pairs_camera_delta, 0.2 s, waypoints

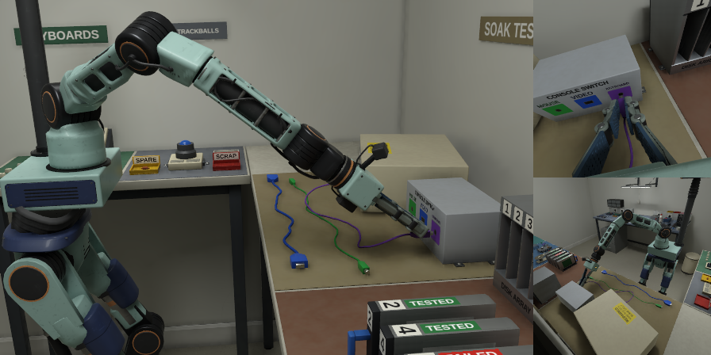R 298 96 1098, 80 55 23, 8 28 -96, 12. Camera 481, -3 -96 -28

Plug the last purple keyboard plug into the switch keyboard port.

position x=+3 y=-1 z=+0 rotation rx=+0.0 ry=+0.1 rz=-0.1 grip=-12
